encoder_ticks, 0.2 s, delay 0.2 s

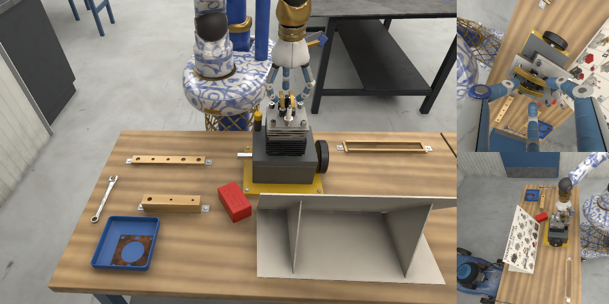R joints -29 13 17 104 -3 63 35, 352 293 1008, -2 2 -100, 98 21 -1, 51, tips 0 -33 146, 29 17 146, -29 17 147. Torso joints 490. Base. Camera 1024 341 1450, -68 -22 -70, -26 96 -4
1716,2195,2245,3234,2018,2768,2448,51,0,-33,146,29,17,146,-29,17,147,490,0,0,2048

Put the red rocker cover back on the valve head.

1773,2210,2230,3152,2008,2841,2289,79,0,-48,146,42,24,146,-41,24,147,490,0,0,2048
